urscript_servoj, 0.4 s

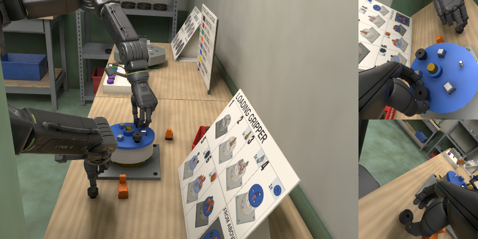R joints 87 56 -116 106 119 -43 -71, 413 -166 911, 0 1 -100, -17 99 1, 34, tips 13 16 104, 20 63 105, 5 63 105, -9 34 56, -18 33 50. L joints 104 27 -123 96 98 -36 5, 520 50 979, -9 16 -98, -49 85 19, 28, tips 12 -20 105, 20 -60 105, 5 -60 105, -8 -36 47, -19 -35 43. Torso joints 789. Base. Camera 538 -916 1447, 10 90 -43, 99 -7 7
servoj([1.5103, 0.9774, -2.0223, 1.8582, 2.0764, -0.7439, -1.2465]) # right
rq_move(147) # right
set_thumb([0.013, 0.016, 0.104]) # right
set_index([0.020, 0.063, 0.105]) # right
set_middle([0.005, 0.063, 0.105]) # right
set_ring([-0.009, 0.034, 0.056]) # right
set_little([-0.018, 0.033, 0.050]) # right
servoj([1.8123, 0.4725, -2.1501, 1.6746, 1.7112, -0.6354, 0.0793]) # left
rq_move(167) # left
set_thumb([0.012, -0.020, 0.105]) # left
set_index([0.020, -0.060, 0.105]) # left
set_middle([0.005, -0.060, 0.105]) # left
set_ring([-0.008, -0.036, 0.047]) # left
set_little([-0.019, -0.035, 0.043]) # left
set_torso([0.789])
set_base([0.000, 0.000, 0.0000])

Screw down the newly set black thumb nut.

servoj([1.5117, 0.9786, -2.0219, 1.8590, 2.0770, -0.7452, -1.2468]) # right
set_index([0.020, 0.062, 0.105]) # right
set_ring([-0.009, 0.034, 0.055]) # right
set_little([-0.018, 0.033, 0.049]) # right
servoj([1.8266, 0.3919, -2.1348, 1.7967, 1.1843, -0.9945, 1.5302]) # left
rq_move(171) # left
set_thumb([0.013, -0.022, 0.104]) # left
set_index([0.020, -0.058, 0.105]) # left
set_middle([0.005, -0.061, 0.105]) # left
set_ring([-0.008, -0.034, 0.055]) # left
set_little([-0.018, -0.032, 0.050]) # left
set_base([0.000, 0.000, 0.0007])
